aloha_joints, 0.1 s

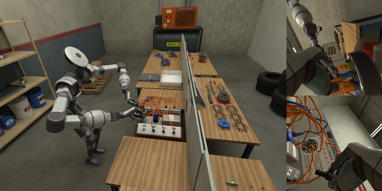R joints 121 71 -116 117 -38 -34 83, 800 -304 266, 88 -13 -46, 41 70 59, 13, tips 21 39 154, 34 72 156, 9 71 155. L joints 104 53 -103 124 -25 -22 29, 698 7 197, 92 -23 -32, 20 97 -13, 7, tips 20 -43 153, 34 -70 155, 10 -72 154. Torso joints 460. Base. Camera 1005 -1361 1148, -15 84 -52, 99 15 -4
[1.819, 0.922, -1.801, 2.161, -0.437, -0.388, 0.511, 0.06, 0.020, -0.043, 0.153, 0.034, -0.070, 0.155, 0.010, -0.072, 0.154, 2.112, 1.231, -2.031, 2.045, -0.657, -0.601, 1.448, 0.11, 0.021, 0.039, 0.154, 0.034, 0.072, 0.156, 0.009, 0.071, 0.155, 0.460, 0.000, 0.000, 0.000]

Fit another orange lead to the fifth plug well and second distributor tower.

[1.811, 0.921, -1.797, 2.160, -0.444, -0.386, 0.514, 0.00, 0.025, -0.074, 0.141, 0.030, -0.053, 0.148, 0.007, -0.059, 0.148, 1.996, 1.186, -2.037, 2.001, -0.814, -0.711, 1.568, 0.00, 0.025, 0.073, 0.141, 0.031, 0.054, 0.148, 0.008, 0.056, 0.148, 0.461, 0.000, 0.000, 0.000]
